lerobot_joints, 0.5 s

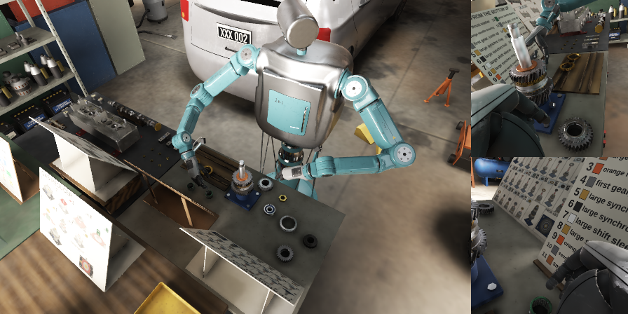R joints 43 42 -48 76 92 -51 -12, 517 -193 79, -24 44 -86, 87 49 0, 30, tips 15 16 124, 15 78 125, 6 43 75. L joints 31 54 -48 121 79 -55 4, 333 121 132, -35 -29 -89, -64 77 0, 59, tips 15 5 125, 15 -94 127, 6 -44 74. Torso joints 347. Base. Camera 1075 396 1105, -54 -40 -74, -56 83 -4
{"right_j1.pos": 43.5, "right_j2.pos": 41.6, "right_j3.pos": -48.1, "right_j4.pos": 76.1, "right_j5.pos": 91.9, "right_j6.pos": -50.6, "right_j7.pos": -12.1, "right_grip.pos": 31, "right_thumb_x.pos": 14.8, "right_thumb_y.pos": 15.7, "right_thumb_z.pos": 124.0, "right_index_x.pos": 14.7, "right_index_y.pos": 77.7, "right_index_z.pos": 124.9, "right_middle_x.pos": 6.5, "right_middle_y.pos": 43.5, "right_middle_z.pos": 74.6, "left_j1.pos": 31.2, "left_j2.pos": 54.5, "left_j3.pos": -48.1, "left_j4.pos": 120.8, "left_j5.pos": 79.4, "left_j6.pos": -54.5, "left_j7.pos": 3.7, "left_grip.pos": 61, "left_thumb_x.pos": 15.4, "left_thumb_y.pos": 4.8, "left_thumb_z.pos": 124.6, "left_index_x.pos": 15.3, "left_index_y.pos": -94.4, "left_index_z.pos": 126.9, "left_middle_x.pos": 5.9, "left_middle_y.pos": -43.7, "left_middle_z.pos": 73.9, "t1.pos": 347.4, "forward.pos": 0.0, "left.pos": 0.0, "turn_left.pos": 0.0}

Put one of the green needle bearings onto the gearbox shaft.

{"right_j1.pos": 43.6, "right_j2.pos": 40.2, "right_j3.pos": -48.2, "right_j4.pos": 72.9, "right_j5.pos": 91.7, "right_j6.pos": -50.4, "right_j7.pos": -13.8, "right_grip.pos": 31, "right_thumb_x.pos": 14.4, "right_thumb_y.pos": 14.9, "right_thumb_z.pos": 124.1, "right_index_x.pos": 14.6, "right_index_y.pos": 77.9, "right_index_z.pos": 124.9, "right_middle_x.pos": 6.4, "right_middle_y.pos": 43.7, "right_middle_z.pos": 73.9, "left_j1.pos": 31.2, "left_j2.pos": 54.4, "left_j3.pos": -48.1, "left_j4.pos": 120.8, "left_j5.pos": 79.5, "left_j6.pos": -54.5, "left_j7.pos": 3.6, "left_grip.pos": 62, "left_thumb_x.pos": 15.5, "left_thumb_y.pos": 5.2, "left_thumb_z.pos": 124.5, "left_index_x.pos": 15.3, "left_index_y.pos": -97.9, "left_index_z.pos": 125.0, "left_middle_x.pos": 5.9, "left_middle_y.pos": -43.7, "left_middle_z.pos": 74.0, "t1.pos": 347.4, "forward.pos": 0.0, "left.pos": -0.1, "turn_left.pos": 0.0}
